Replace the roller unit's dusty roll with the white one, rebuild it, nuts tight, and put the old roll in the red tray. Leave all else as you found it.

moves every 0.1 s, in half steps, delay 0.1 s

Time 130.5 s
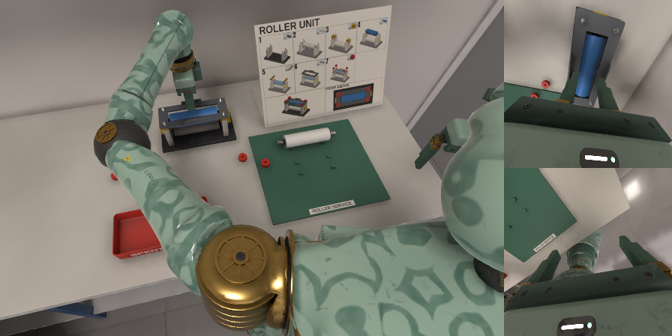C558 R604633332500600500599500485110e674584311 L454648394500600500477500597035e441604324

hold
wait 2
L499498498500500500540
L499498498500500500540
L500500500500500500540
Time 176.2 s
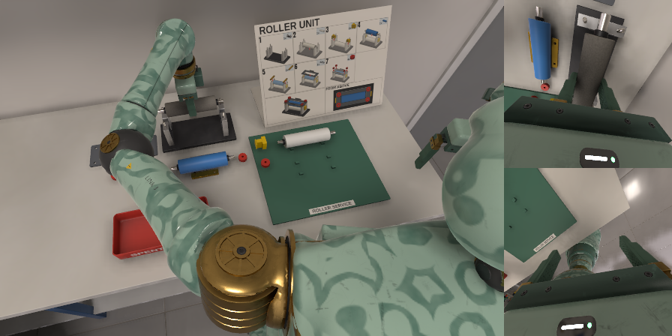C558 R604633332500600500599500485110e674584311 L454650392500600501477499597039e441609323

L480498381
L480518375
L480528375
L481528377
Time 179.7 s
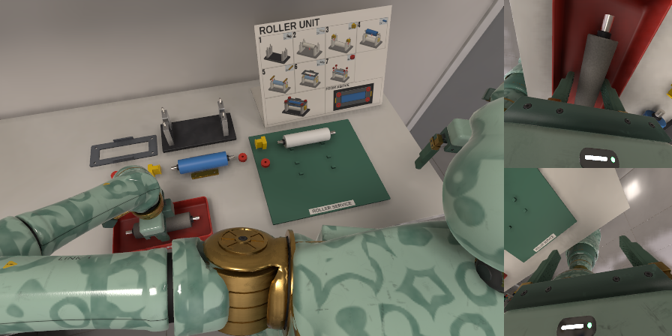C558 R604633332500600500599500485110e674584311 L442678314500600500477500597050e418582260

L502492499
L502476499
L500456500
L500436500e509480467
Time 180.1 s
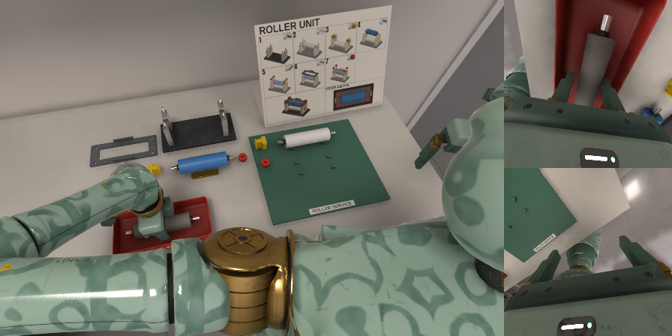C558 R604633332500600500599500485110e674584311 L442675314500600500477500597050e418581259

L514428509
L541434529
L569456551
L590484566
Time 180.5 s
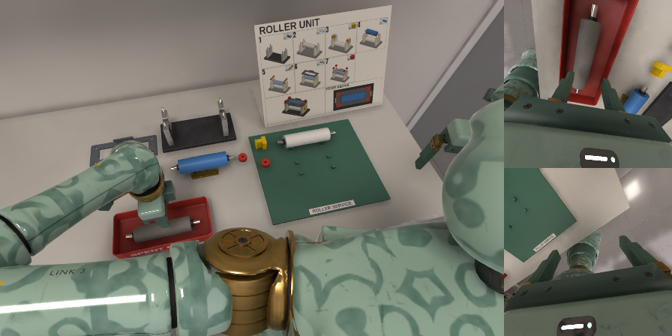C558 R604633331500600501599500485110e674584311 L447661318499600500477500597050e419578256

L601500573
L601504575
L603504574
L601504575e542596627
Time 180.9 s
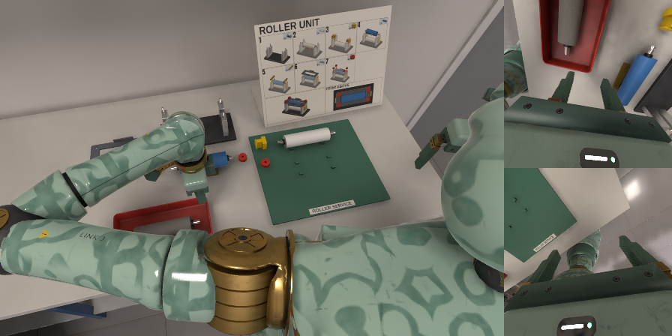C558 R604633332500600500599500485110e674584311 L469660334500600500477500597050e418596280

L603504574e559576625
L603504574e572558620
L601506573
L601506573
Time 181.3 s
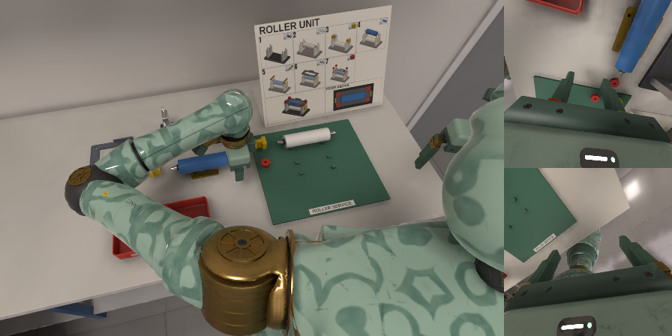C558 R604633332500600500599500485110e674584311 L491661350500600500477500597050e430613307

L601504573
L601504573
L597504570
L595506569
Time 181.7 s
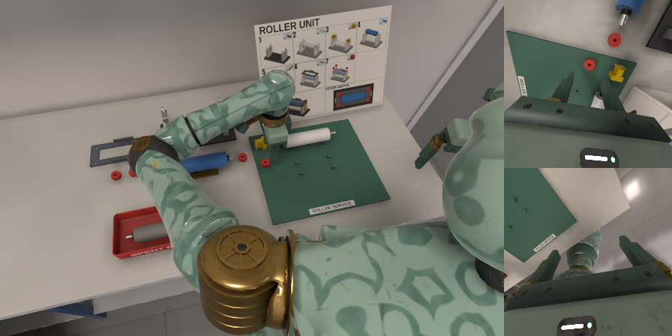C558 R604633332500600500599500485110e674584311 L513662366500600499477501597050e450618327

L584504564
L575504557e588508535
L563504547e576508525
L550504536
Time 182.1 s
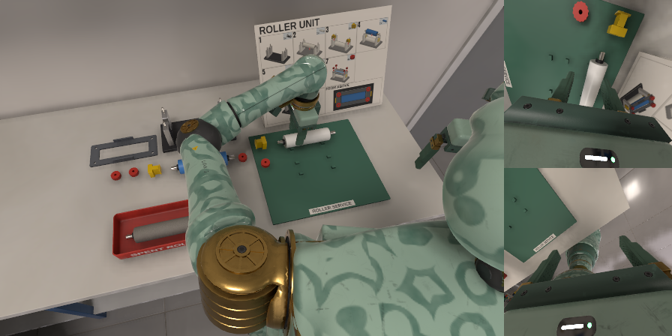C558 R604633332500600500599500485110e674584311 L531663380500600499477501597050e471619338

L539502530
L528502523
L516502513503500501500
hold
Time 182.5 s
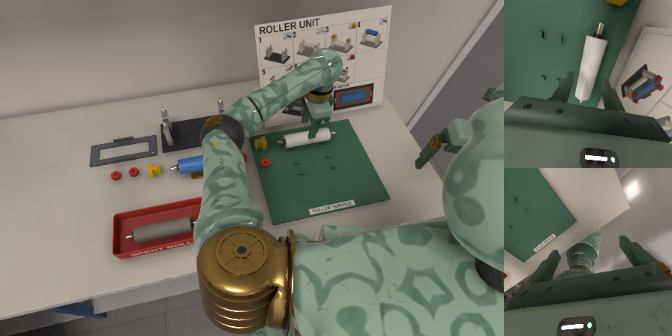C558 R604633332500600500599500485110e674584311 L539663386500600499477501597050e483619341

L498500501
hold
hold
hold
L500510500500500500506
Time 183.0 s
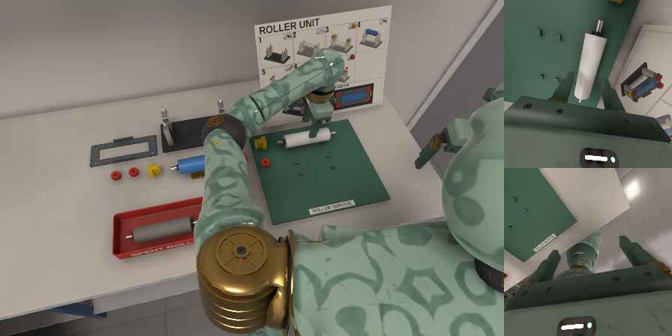C558 R604633332500600500599500485110e674584311 L540664386500600500477500597050e484619341

L500524500
L499534498
L499538498
L499536498501500497500
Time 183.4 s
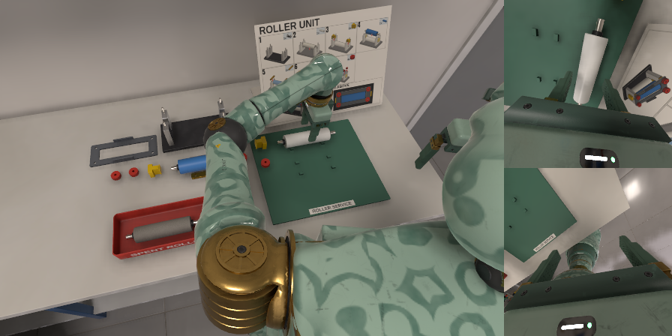C558 R604633332500600500599500485110e674584311 L539668386499600500477500597056e484622340

L501532497
L500522500
L500516500
L501508497
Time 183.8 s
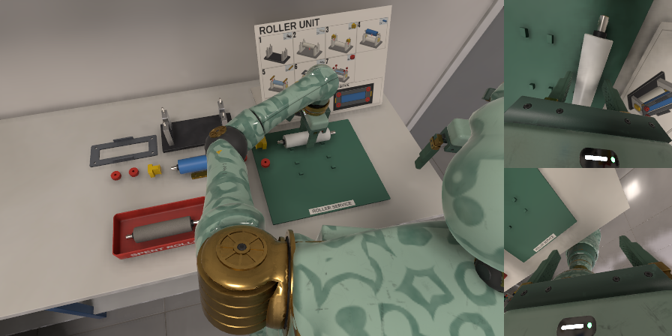C558 R604633332500600500599500485110e674584311 L539675386500600500477500597056e485626339

hold
hold
hold
L500500500500500500460
L500500500500500500460
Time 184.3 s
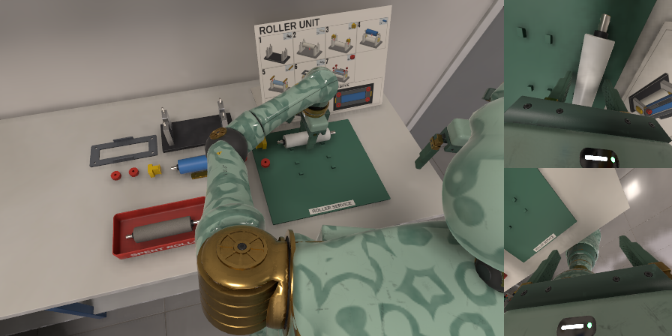C558 R604633332500600500599500485110e674584311 L540677386500600500477500597056e485626339

L500498500500500500460
L500498500500500500490
L500490500501500502490
L498474501501500502490
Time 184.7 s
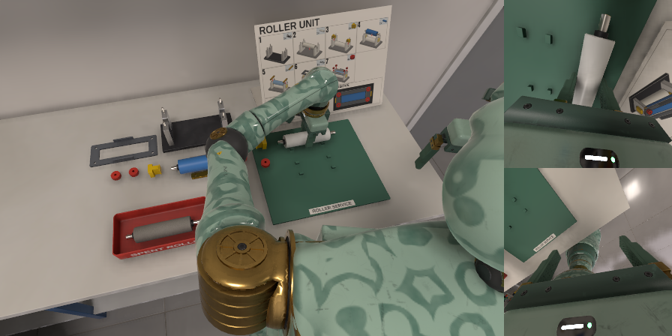C558 R604633332500600500599500485110e674584311 L540677386500600500477500597039e485626339

L500454500500500500500
L499432498
L481422501
L448422505
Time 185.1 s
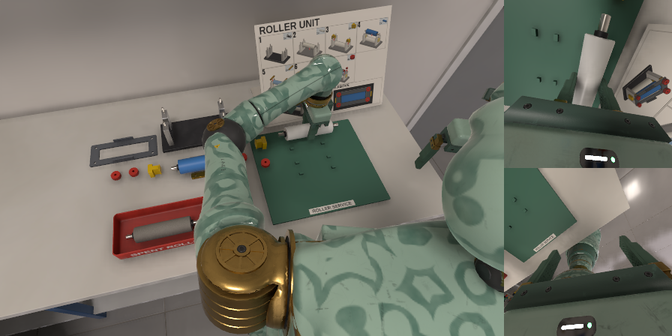C558 R604633332500600500599500485110e674584311 L539665386500600500477500597039e484621341

L416434509
L392454509e425480484
L378470510
L374480512
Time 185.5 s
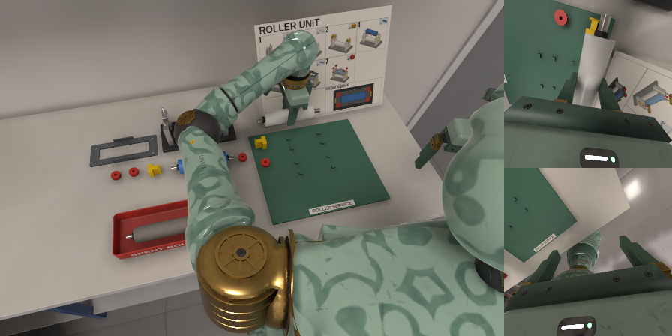C558 R604633332500600500599500485110e674584311 L520653388500600501477499597039e471614340

L374484512
L374484512
L376482511
L376482511e451496467
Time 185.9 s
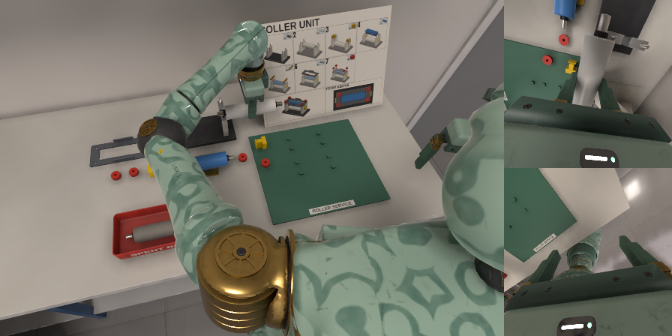C558 R604633332500600500599500485110e674584311 L493650391500600500477500597039e455612333

L378484510503500501500
L384486510
L395494510
L411508508
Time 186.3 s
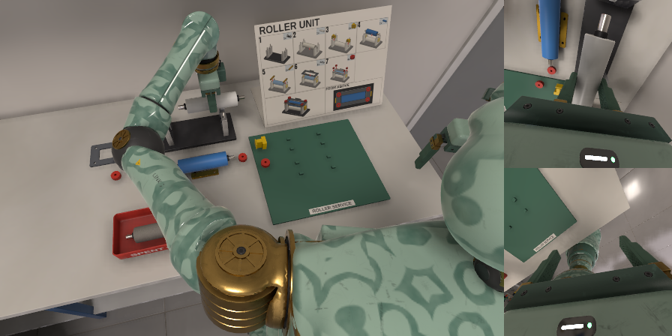C558 R604633332500600500599500485110e674585311 L467647393500600501477499597039e445610326

L436526505
L465540503
L487542501
L497534499
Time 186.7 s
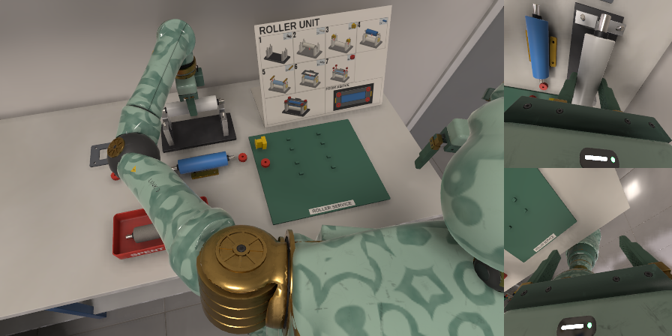C558 R604633332500600500599500485110e674584311 L455654394500600501477499597039e443612324

L502522499
hold
hold
hold
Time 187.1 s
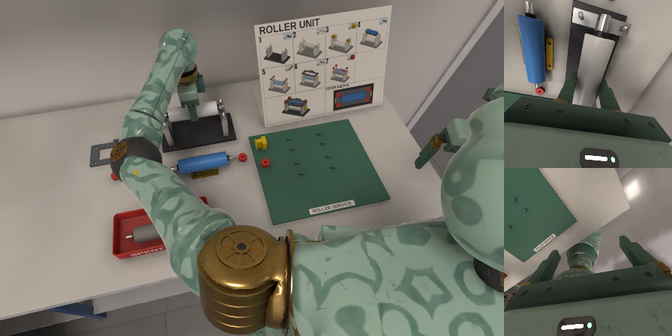C558 R604633332500600500599500485110e674584311 L455658394500600501477499597039e444615323

L499498498
hold
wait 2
L502498499501500497500
L502502499503500490500
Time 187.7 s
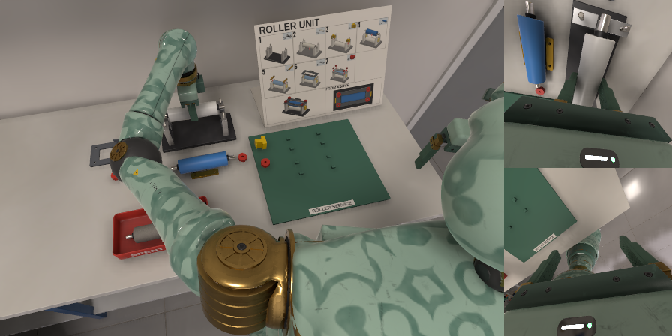C558 R604633332500600500599500485110e674584311 L455658394500600501477499597039e443615323

L500506500502500489500
L499506498
L501506497
L499506498
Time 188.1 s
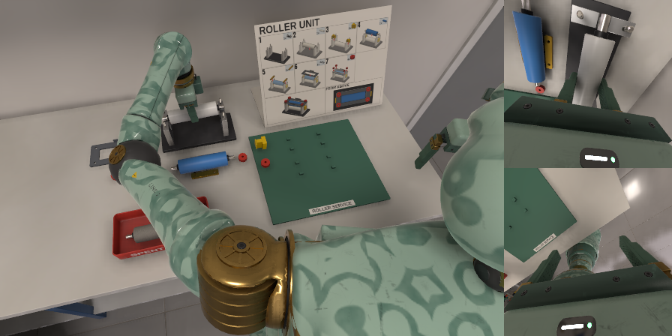C558 R604633332500600500599500485110e674584311 L455659394506600502477499597039e443616322

L500506500
L500506500
L499504498
L497502497
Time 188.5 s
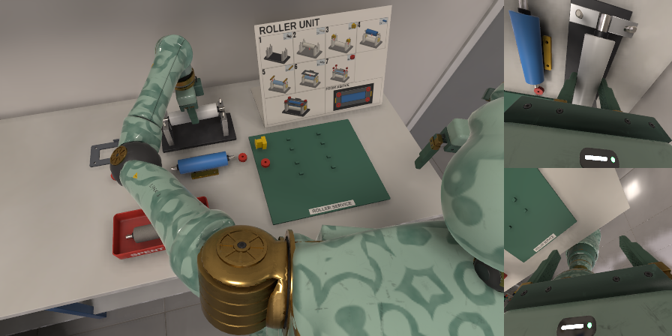C558 R604633332500600500599500485110e674584311 L455661394506600502477499597039e443617322

L497500497501502502500
L497500499
L497502499500500504500
L497502499498500505500
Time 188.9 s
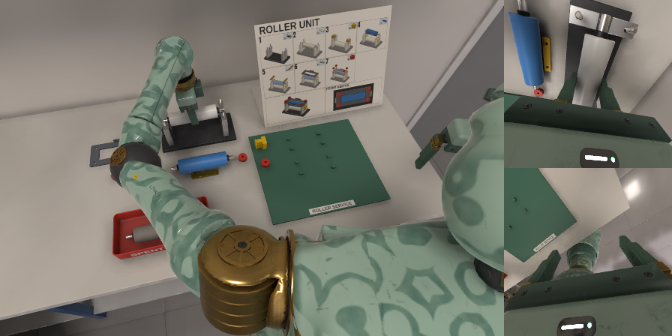C558 R604633332500600500599500485110e674584311 L454662394504600502477499597039e443617322

L499502498
L500502500501500502500
L502504499501500502500
L502508499
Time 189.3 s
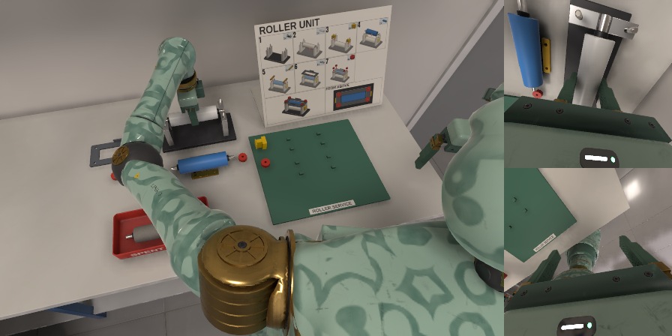C558 R604633332500600500599500485110e674584311 L454663394502600502477499597039e444617322

L502510499
L499508498
L499506498
L499508498
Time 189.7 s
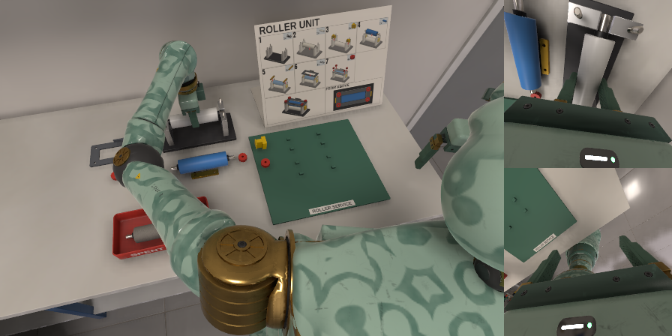C558 R604633332500600500599500485110e674584311 L454665394502600501477499597039e444618322

L502510499
L502508499
L499508498
L499508498
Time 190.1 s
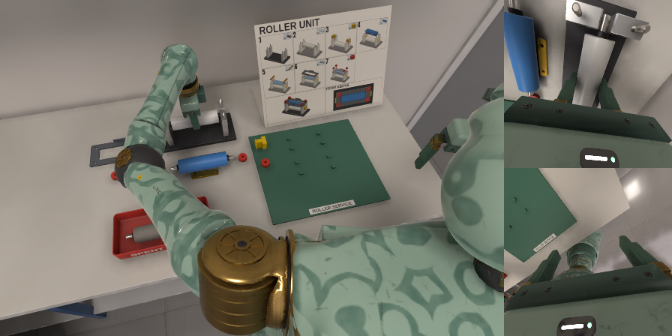C558 R604633332500600500599500485110e674584311 L454667394502600501477499597039e444619322

L499508498
L499508498
L499508498
L502508499
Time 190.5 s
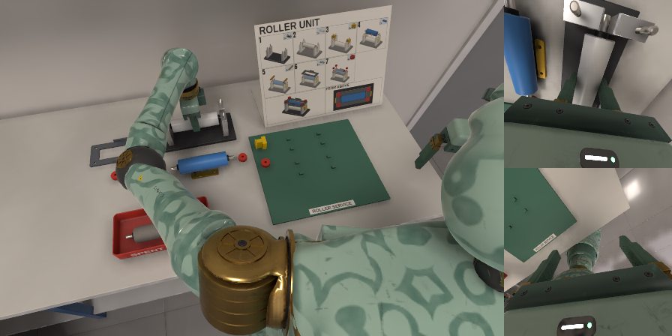C558 R604633332500600500599500485110e674584311 L454670394502600501477499597039e444620322

L502510499
L499510498
L499508498
L499508498
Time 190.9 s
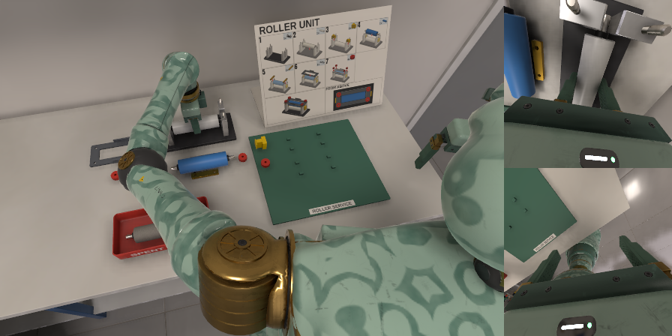C558 R604633332500600500599500485110e674584311 L454672394502600501477499597039e445621322

L502508499
L502508499
L499506498
hold
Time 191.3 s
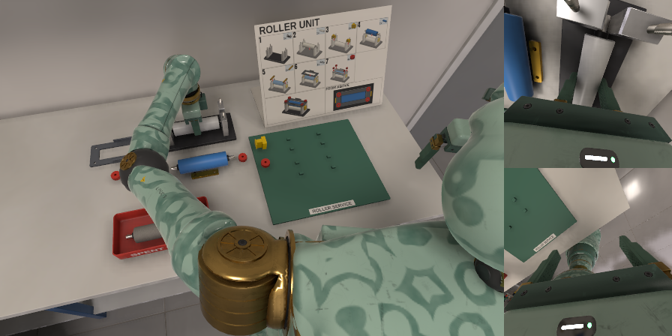C558 R604633332500600500599500485110e674584311 L454674394501600501477499597039e445622322

L500498500500500500500
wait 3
L499498498
hold
L501500497499500498517
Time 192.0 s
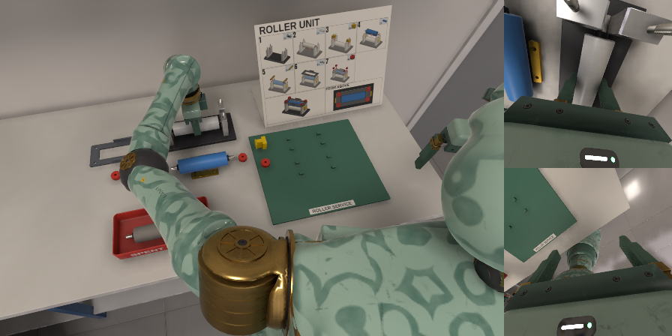C558 R604633332500600500599500485110e674584311 L454674394501600501477499597039e445622322

hold
hold
hold
L500494500
L500480500
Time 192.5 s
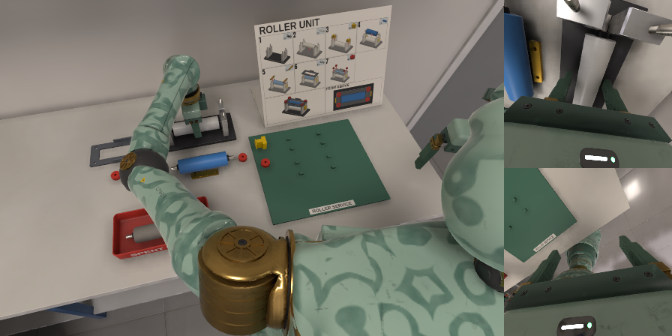C558 R604633332500600500599500485110e674584311 L454674394502600501477499597056e445622322

L499464498
L499444498
L508432493
L533436468
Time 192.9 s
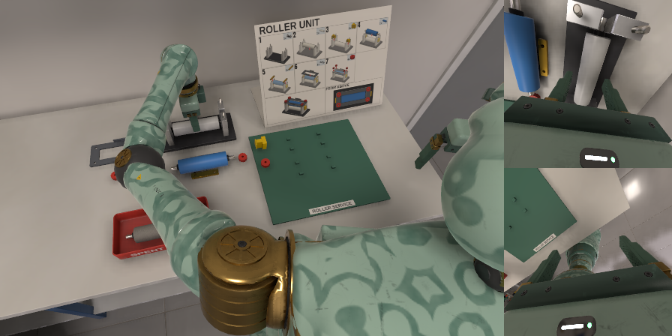C558 R604633332500600500599500485110e674584311 L454665394502600501477499597056e444619322

L562454438
L580476422
L594494421497502499500
L610502441
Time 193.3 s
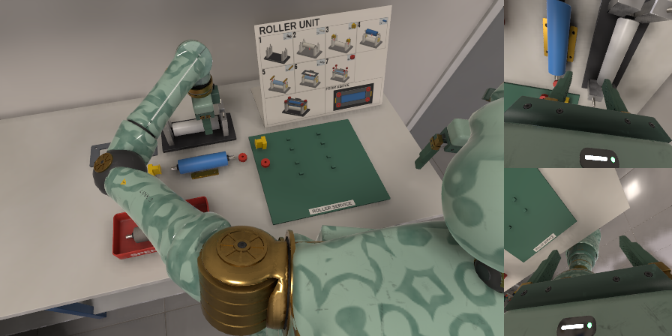C558 R604633331500600500599500485110e674584311 L468657381501600502477498597056e438615317

L618504466
L618504495496500500500
L609504516
L594510526
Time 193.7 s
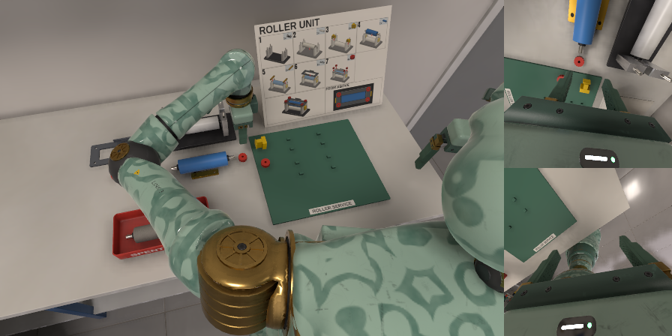C558 R604633332500600500599500485110e674584311 L493657377501600501478500597056e443616322

L576518525
L553528516500500500500
L536536510
L517536504e519530499
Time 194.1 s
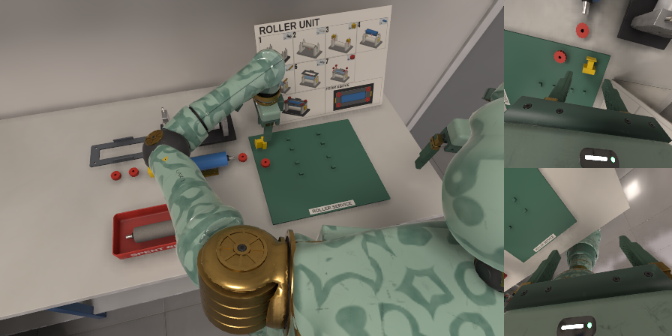C558 R604633332500600500599500485110e674584311 L507662381500600499478501597056e455618331

L504528500
L499514498
hold
hold
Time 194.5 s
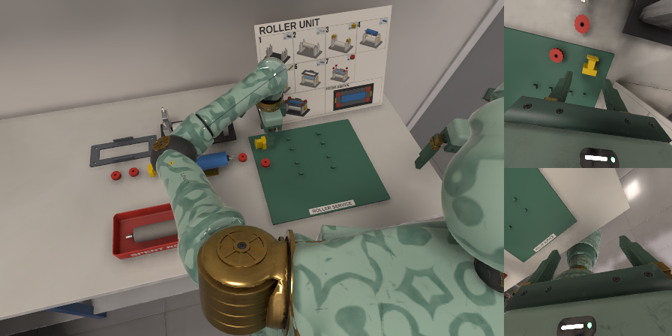C558 R604633332500600500599500485110e674584311 L509667382501600500478500597056e458623331

hold
hold
L500514500500502500490
L500532500
L500540500501502502500
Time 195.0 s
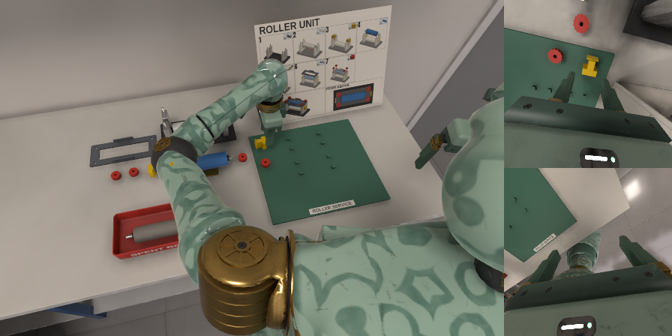C558 R604633332500600500599500485110e674584311 L509670382501600500478500598046e458624331

L500540500
L499534498
L499522498
L499512498
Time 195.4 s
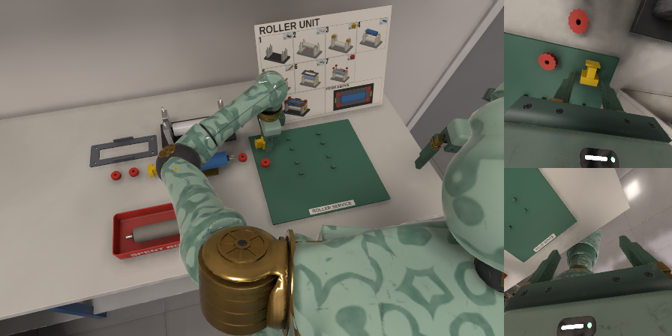C558 R604633332500600500599500485110e674584311 L508678382500600500479500598046e460628329

hold
L500498500
hold
L500498500500500500460
L500500500500500500460
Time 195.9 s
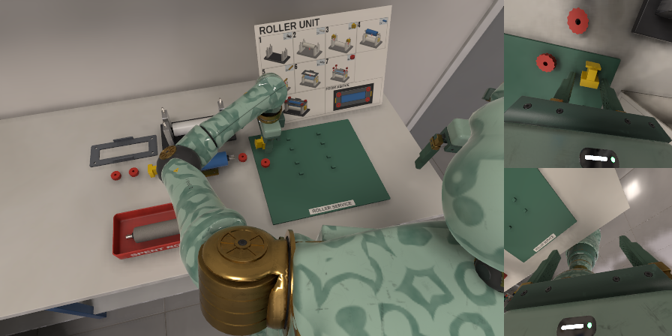C558 R604633332500600500599500485110e674584311 L508678382500600500479500598046e460629329

L500500500500500500460
L499498498500500500490
L499496498500500500490
L500484500500500500490
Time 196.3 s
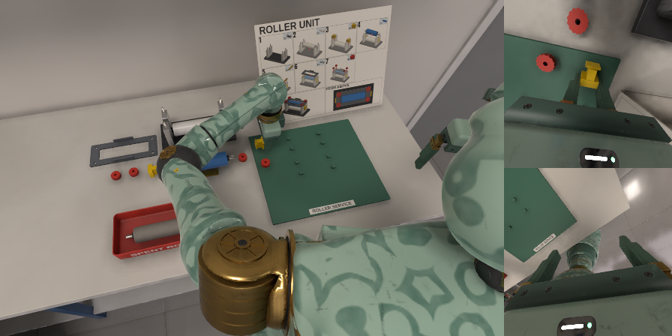C558 R604633332500600500599500485110e674584311 L508678382500600500479500598027e460629329

L498468501
L486450508
L469438518
L448430533
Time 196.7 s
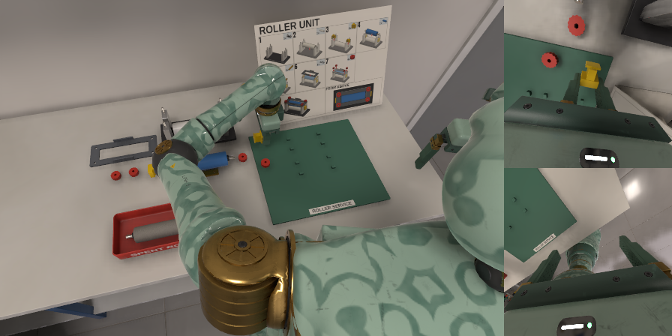C558 R604633332500600500599500485110e674584311 L506670383500600500479500598027e459625330

L434426545500498500500
L427426549
L426432548502498499500
L429446544503498501500
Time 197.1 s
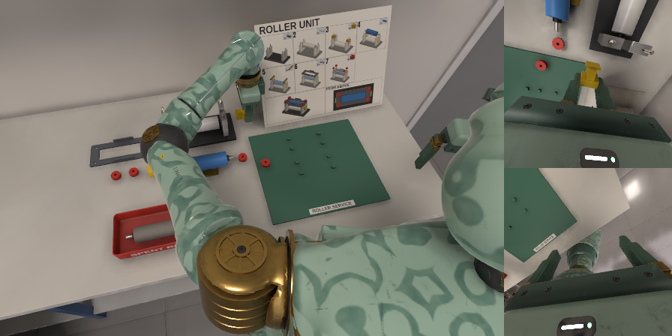C558 R604633332500600500599500485110e674584311 L490653394501600500478500598027e455613332

L436466540
L459502527e510506505
L480532514
L493540505
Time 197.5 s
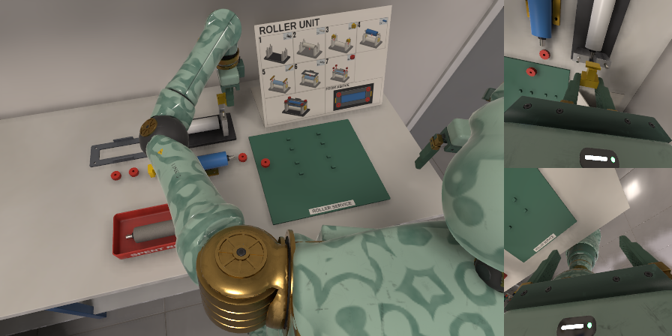C558 R604633332500600500599500485110e674584311 L481651400501600500478500597027e456611334

L500530500
L501516497
hold
hold
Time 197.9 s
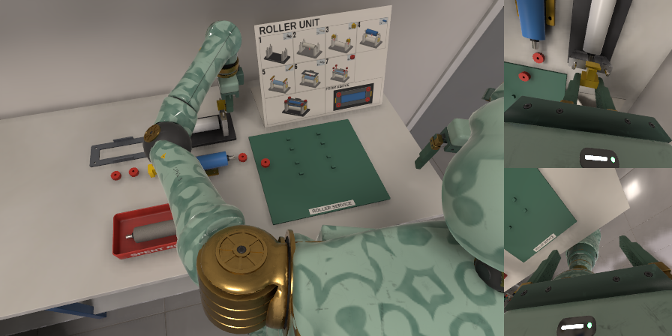C558 R604633332500600500599500485110e674584311 L480657400500600501478499597027e457615333

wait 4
L502500499500498500500
L504502500
L505504502
L503504501
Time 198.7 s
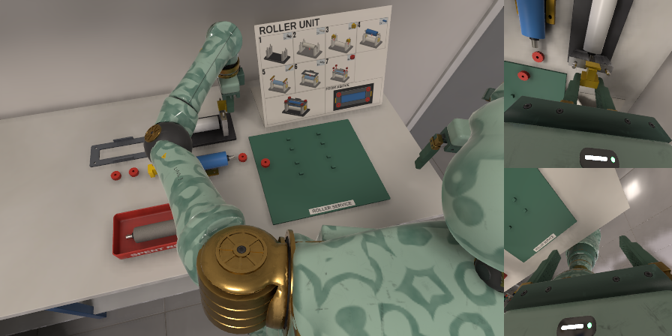C558 R604633332500600500599500485110e674584311 L481657401500600501477499597027e457615333

L500506500
L499508498
L499506498
L499504498
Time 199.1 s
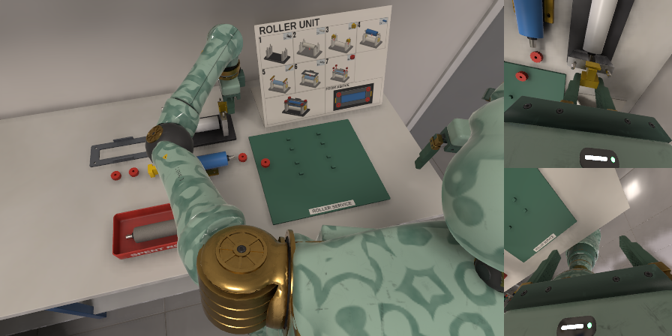C558 R604633332500600500599500485110e674584311 L481659401500600500477500597027e458616333

hold
L497500499
L495500498
hold
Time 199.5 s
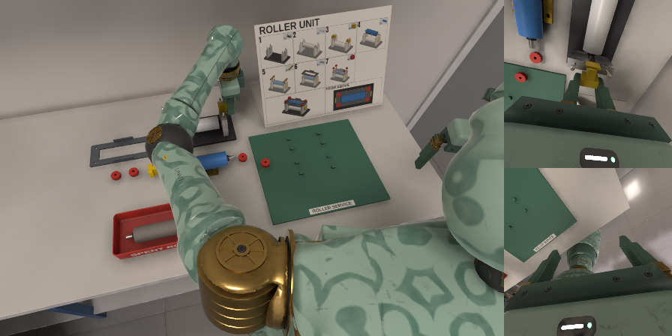C558 R604633332500600500599500485110e674584311 L481659401500600501477499597027e457616333

L500502500
L500506500
L502508499
L502510499
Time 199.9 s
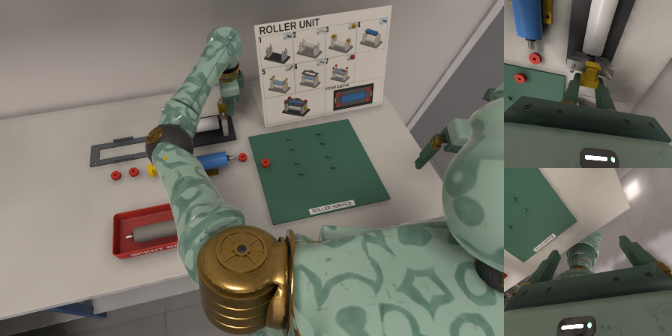C558 R604633332500600500599500485110e674584311 L480660401500600500477500597027e457617333

L502510499
L501510497
L499508498
L500508500
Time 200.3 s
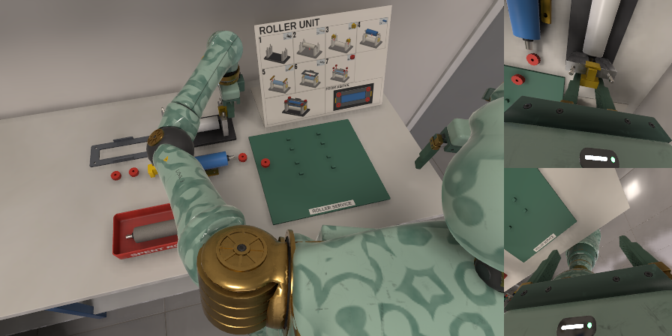C558 R604633332500600500599500485110e674584311 L481663400500600501477499597027e458618332

L502510499
L502510499
L502510499
L502510499
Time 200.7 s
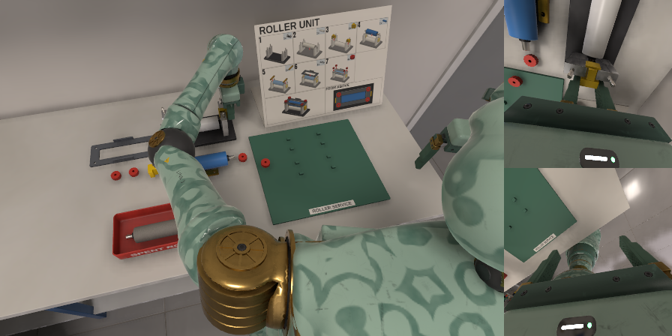C558 R604633332500600500599500485110e674584311 L481665401500600500477500597027e458619332

L502510499501500497500
L502510499
L504510499
L504510499
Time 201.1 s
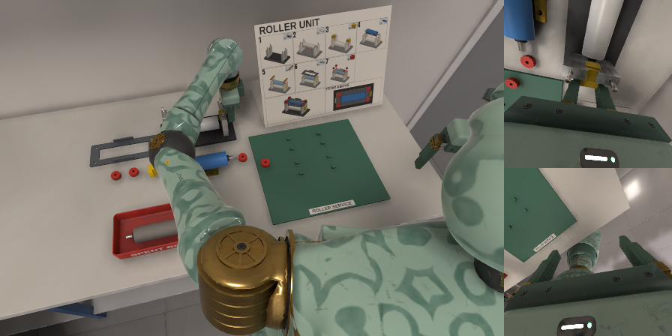C558 R604633332500600500599500485110e674584311 L481668401501600501477499597027e458620332

L503510501
L502510499
L502506499
hold
